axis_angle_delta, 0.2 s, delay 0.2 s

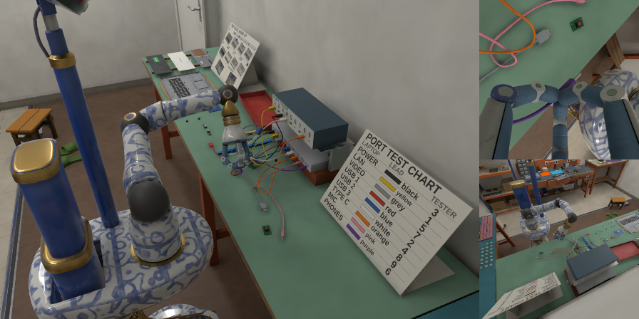R 386 177 934, -5 -55 -83, -90 -33 28, 0, tips 0 -8 133, 5 4 130, -8 6 133. Base. Camera 28 -838 1722, 27 77 -57, 94 -35 -3

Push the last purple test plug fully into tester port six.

position: 1.9 4.4 3.9; rotation: -0.01 -0.02 1.00 22.1; gripper: 0.7; thumb: 0.0 1.5 -1.2; index: -1.5 -0.9 -1.3; middle: 1.9 -1.3 -1.8
base: 0.0 0.0 0.0
